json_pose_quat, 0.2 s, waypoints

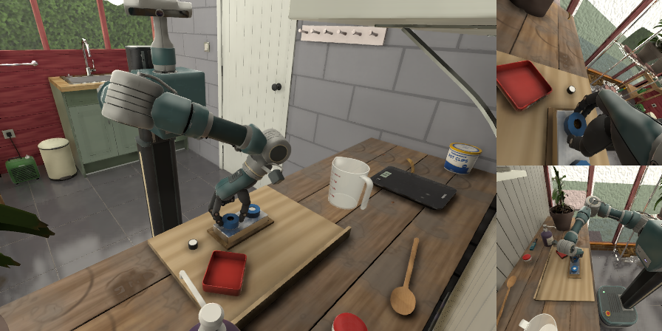R 485 -69 65, -1 0 -100, -52 -86 0, 37, tips 16 20 124, 24 73 125, 6 72 126, -10 42 56, -22 41 51. Base. Camera 927 -425 507, -65 61 -45, 67 74 3
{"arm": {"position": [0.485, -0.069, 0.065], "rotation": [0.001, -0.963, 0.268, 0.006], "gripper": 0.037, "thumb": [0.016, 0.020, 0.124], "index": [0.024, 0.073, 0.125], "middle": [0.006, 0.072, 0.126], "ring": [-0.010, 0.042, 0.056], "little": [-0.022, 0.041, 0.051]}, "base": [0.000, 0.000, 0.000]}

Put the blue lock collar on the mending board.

{"arm": {"position": [0.486, -0.069, 0.065], "rotation": [-0.002, -1.000, 0.025, 0.002], "gripper": 0.022, "thumb": [0.018, 0.052, 0.114], "index": [0.022, 0.053, 0.120], "middle": [0.006, 0.054, 0.118], "little": [-0.021, 0.041, 0.051]}}
